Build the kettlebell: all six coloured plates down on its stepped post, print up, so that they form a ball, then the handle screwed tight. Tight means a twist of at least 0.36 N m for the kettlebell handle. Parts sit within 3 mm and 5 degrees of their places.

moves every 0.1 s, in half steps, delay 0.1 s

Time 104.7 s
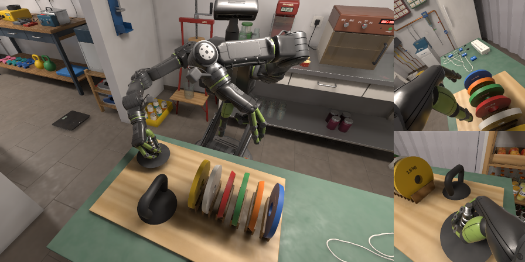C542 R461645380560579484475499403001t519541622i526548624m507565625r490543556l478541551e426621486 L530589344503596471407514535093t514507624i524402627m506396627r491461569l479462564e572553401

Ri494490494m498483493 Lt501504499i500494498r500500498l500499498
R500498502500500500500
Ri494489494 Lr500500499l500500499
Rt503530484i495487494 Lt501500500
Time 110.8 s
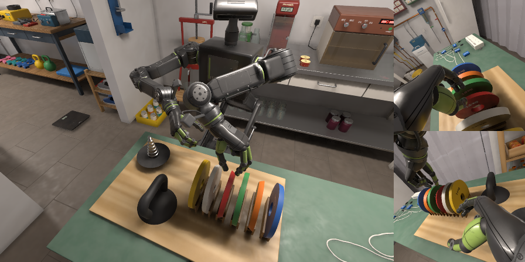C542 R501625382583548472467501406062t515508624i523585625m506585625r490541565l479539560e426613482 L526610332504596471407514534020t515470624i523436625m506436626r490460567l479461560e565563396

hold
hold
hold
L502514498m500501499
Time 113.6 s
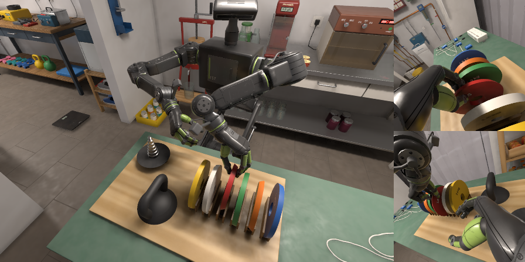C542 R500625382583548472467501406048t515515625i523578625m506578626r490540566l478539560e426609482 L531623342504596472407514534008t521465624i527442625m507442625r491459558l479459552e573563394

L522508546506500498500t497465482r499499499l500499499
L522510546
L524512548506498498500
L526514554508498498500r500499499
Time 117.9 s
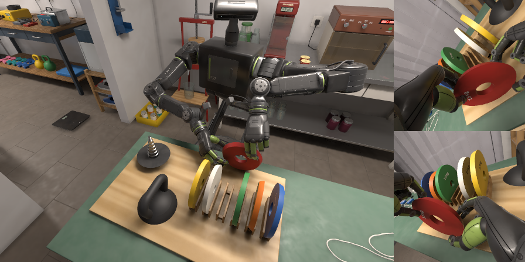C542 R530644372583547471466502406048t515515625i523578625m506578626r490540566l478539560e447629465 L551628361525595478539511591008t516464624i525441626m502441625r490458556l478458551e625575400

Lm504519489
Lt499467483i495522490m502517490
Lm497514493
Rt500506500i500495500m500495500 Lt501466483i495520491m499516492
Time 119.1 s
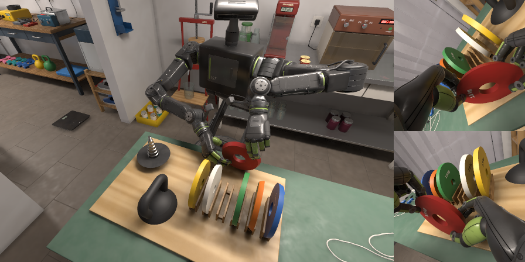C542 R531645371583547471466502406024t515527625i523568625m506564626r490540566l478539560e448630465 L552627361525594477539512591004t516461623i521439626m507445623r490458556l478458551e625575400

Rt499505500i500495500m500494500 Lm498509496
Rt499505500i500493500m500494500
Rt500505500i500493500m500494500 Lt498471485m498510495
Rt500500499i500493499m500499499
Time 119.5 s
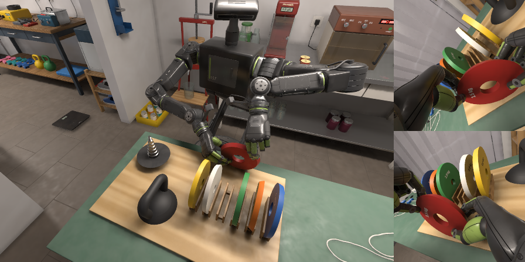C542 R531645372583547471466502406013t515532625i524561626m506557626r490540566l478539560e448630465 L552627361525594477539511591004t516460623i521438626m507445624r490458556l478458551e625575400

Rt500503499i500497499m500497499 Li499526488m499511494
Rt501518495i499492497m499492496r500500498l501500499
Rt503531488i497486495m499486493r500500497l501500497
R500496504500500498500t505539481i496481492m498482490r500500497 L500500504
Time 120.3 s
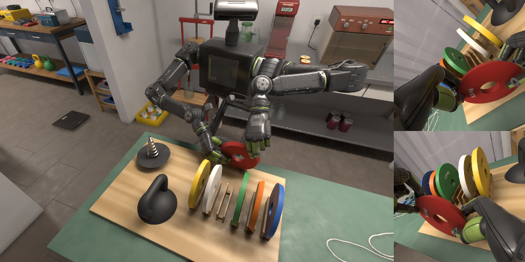C542 R530642372585544472466506406008t515533625i526557626m507555625r490540561l479539555e446627465 L551624361522596484537507593002t514460623i522439626m505447623r490458556l478458551e626574401

R468448518528494480500 L476460502546484516500
R466448518530494478500t507539480i496483492m499482490r500501497l500501498 L476464502548482518500i493527486m500504498
R468446518530498476500 L478466504546482522500
R470450518530500476500 L480468504544480524500
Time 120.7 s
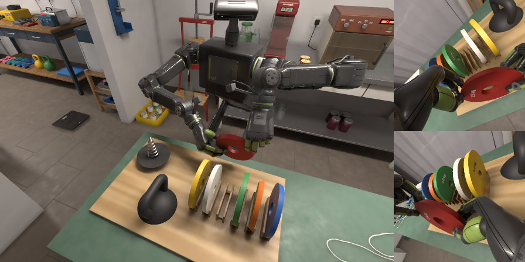C542 R524632375592537484472530409008t512533625i524556625m505555625r490540558l479540553e439616467 L546617362509598519526479594000t514460623i526439626m505450622r490458556l478458551e621571399

R472454518528504476500t510539480r499501499l500501499 L482470506544476524500t501472486i493528487m501503499e486498494
R472456516528506476500 L484476506544474524500e488500494
R474460516530508478500 L482480508540472524500
R474462516530510478500r500502499l500501499 L484486510540470524500t502472485i493529485m500502500
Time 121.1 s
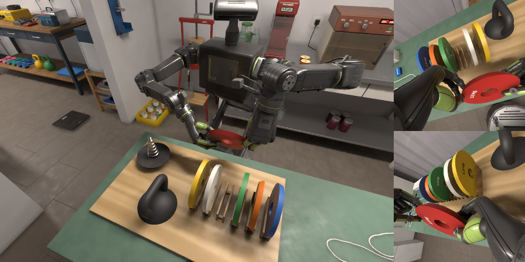C542 R518625379596525487475554420008t511534624i522556625m504556625r490541557l478541552e436613469 L542612363486586549515453587001t513460623i526439626m506449621r490458556l478458551e619571398

R474466516530512476500e488480508 L484492512538468524500
R476470514530516476500e488484510 L484498516536466522500t507473487i494526488m499511494
R476472514530518480500t514537481m500478488e490484508 L484502518536464520500t508473486i498516493
R478476514532518480500e490488510 L484506520534462520500t508473485
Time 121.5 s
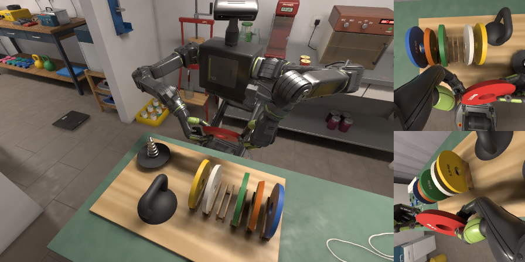C542 R511620381597514481477574437007t508536623i522556625m505559626r490543556l478542551e432609472 L538610365458565563504432573000t512455621i523446624m507447623r490458556l478458551e621575397

R480478514532520482500t516536482m499476487e492482506 L484508522532458518500
R482480514532520482500e494482504 L484510524530456514500
R480480512530522484500i498483492m497474486e494478504 L482510526530456512500t505476486
R480480510530524486500 L480510530530456510500t504481490i495511495m498510495
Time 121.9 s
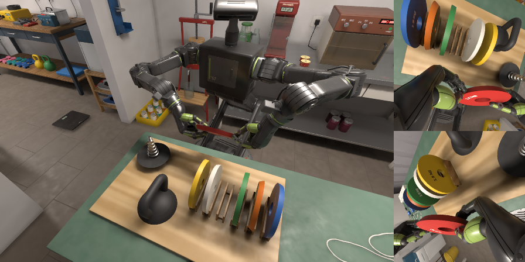C542 R506618384595510470478589461007t509536623i523556625m507560626r490543556l478542551e430606475 L534611368431544558493416555000t515452620i525449624m507447623r490458556l478458551e627580399

R482482512532524490500t517535482 L478508530528454506500t503486493i496507497m499508496
R482482510532526492500i494482492 L476508530528454504500t503492496i498504498m500506497r500500501l501500501
R478482510532526494500 L470508530528452502500t501506505i501500502m501496502r500502510l501503508
R472484508530526494500t514534482i494479490 L462508530526454500500t501506504
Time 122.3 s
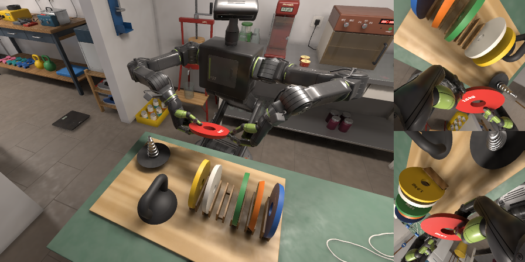C542 R500617385588514455479597488007t513537623i524559626m507560626r490543556l478542551e428599477 L529613371413530538482407531000t514452620i523448624m507444623r490458557l479459552e631582401

R482484504518516496500t511532483i497476489 L470502524516472500500t501505502i499500500m499500501
R496488502506506498500t505533483i494474488m498478488 Lt502499499i499502498m499507498r500500501l500499500
Lr500500498
Rt500533484m499481490 L496496508t502499499i500501499m500509497r500500497l500499498
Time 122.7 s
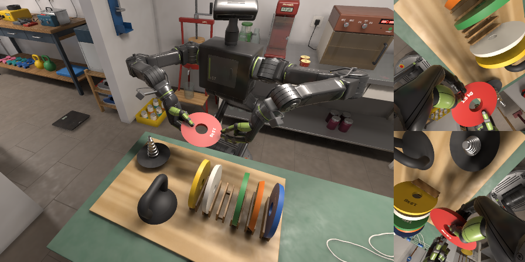C542 R495616386584519449479598502006t524537624i524561627m506554625r490543556l478542551e428597477 L525614373407527525477404518000t514455623i523448625m506436627r490460565l479461558e631582401

Rt498533483m499482490 Lt501502500i499500500m500507498r500500497l500500498
Li499500500l500500498
R498494504500500500500 L498496504500500500500r500499498
Rt497533484 Li500501500
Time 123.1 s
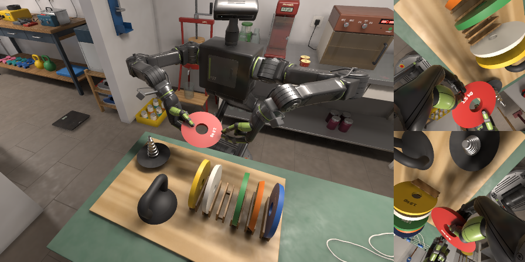C542 R495616386584519449479598502006t524537624i525561627m507555625r490543556l478542551e428597477 L525614373407527525477404517000t514457623i523447625m506436627r490460562l478460556e631582401

Ll501500499
Rt496534483m498478488 Lr500500499
Rt501535482i495478491m497476487
L504502504502500502500i500499500m500499500
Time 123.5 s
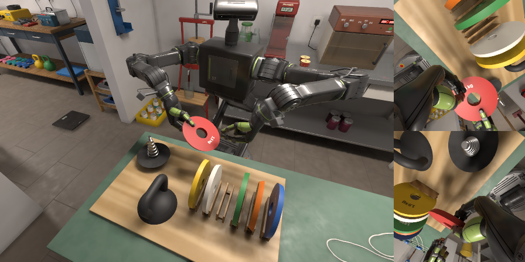C542 R495617386584521449478597503009t518536624i525560626m506560627r490543556l478542551e428596477 L525614373407527525477404517000t514457623i523448625m506443625r490459561l479460555e631582401

L512512500508500506500t501508502i501492501m500494501r500500502l500500501
L516522494514502512500t501519502i501486501m500486501r500501504l500500503
Rt503535481m497475486 L514528494514502514500t500523501i500480500m500483500r500501505
L506532496514502512500t500517500i500484500r500501503
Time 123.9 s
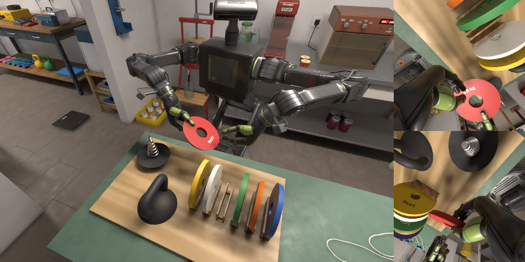C542 R495616386583521449478597503009t518536624i528560626m508561627r490543556l478542551e428596477 L527617372406519528483402510020t515470625i524437626m506433626r490460564l479460557e633586402

L500534498514502512500r500500502l500500502
L496536498512502510500i500497500
Rt504535481i492478490m498475487 L496536498512502510500
R500492504 L492534498512502510500
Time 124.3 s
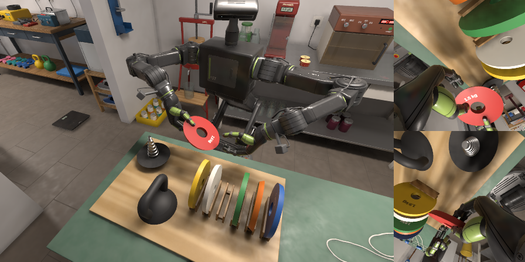C542 R495616386583521449478597503009t518536624i528560626m506561627r490543556l478542551e428596477 L527625371405508530492400501043t515482624i524424626m506424625r490460566l479460559e633590401

L486528502510500510500
L480520508510500508500
Rt505536481i489479491 L474506516508500506500
L468496518
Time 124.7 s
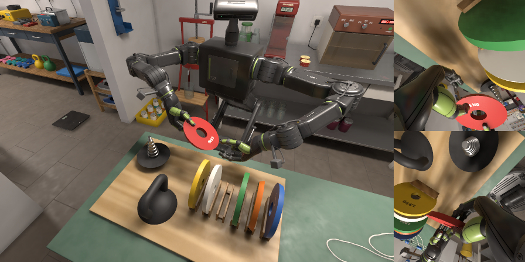C542 R495617386583521449478597503009t518535624i531558626m508561627r490543556l478542551e428596477 L524631371405499531499400492044t515482624i524424626m506424625r490460566l479460559e630593399

Rt506536481i488478490 L468490520502500502500e480490488
L470486520
L474484516
L480486514
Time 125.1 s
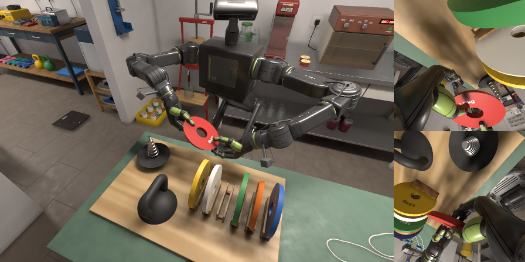C542 R495616386583521449478597503009t519535624i530559626m508561627r490543556l478542551e428596477 L517629374405497531500400491044t515482624i524424626m506424625r490460566l479460559e626591397

Rt507537480i489476489 L490490510
hold
hold
hold
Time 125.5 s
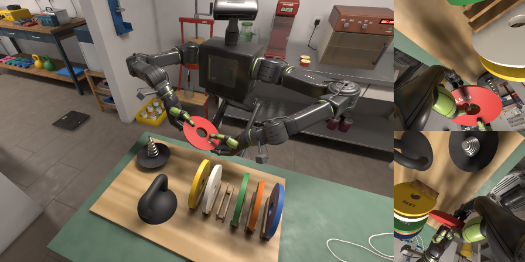C542 R495617386583521449478597503009t520536624i526560626m508560627r490543556l478542551e428596477 L515628375405497531500400491044t515482624i524424626m506424625r490460566l479460559e626590396

hold
hold
L498496504
hold
hold
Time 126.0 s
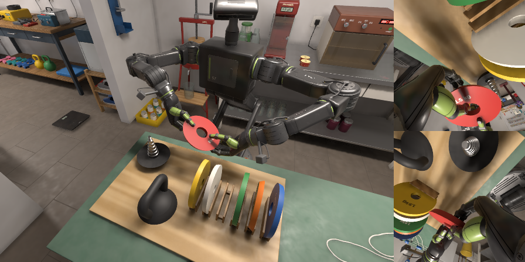C542 R495616386583521449478597503009t520536624i526560626m508560627r490543556l478542551e428596477 L515628375405497531500400491044t515482624i524424626m506424625r490460566l479460559e626590396

Lt500497500i500503500m500502500
Lt500494500i500506500m500505500
Li500506500
Lt500495500i500506500m500505500
Lt500496500i500506500m500505500
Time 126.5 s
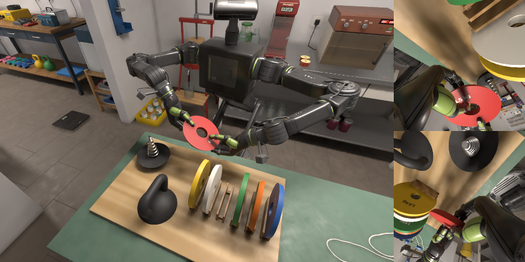C542 R495616386583521449478597503009t520536624i526560626m508560627r490543556l478542551e428596477 L515628375405497531500400491033t515477624i524430626m506429625r490460566l479460559e626590396

Lt500496500i500507500m500505500
Lt500496500i500507500m500505500
Lt500495500i500507500m500505500
Lt500500499i500507499m500505500
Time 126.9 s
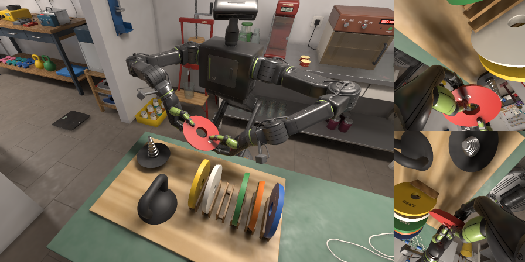C542 R495617386583521449478597503009t520536624i526560626m508560627r490543556l478542551e428596477 L515628375405497531500400491021t515473625i524439626m506435625r490460566l479460559e626590396

Lt500501499i500507499m500505500
Lt500501500i500506500m500505500
Li499500500m500505500
Li500499499m500505500
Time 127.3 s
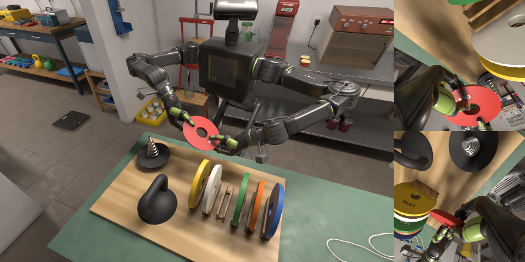C542 R495616386583521449478597503009t520536624i526560626m508560627r490543556l478542551e428596477 L515628375405497531500400491016t515475624i524445626m506442625r490460566l479460559e626590396

Lt500499500m500505500
Lm500505500
Lt501487498i499505499m500504498r500500499
Lt503473492i497511496m499510494r500500497l500500498
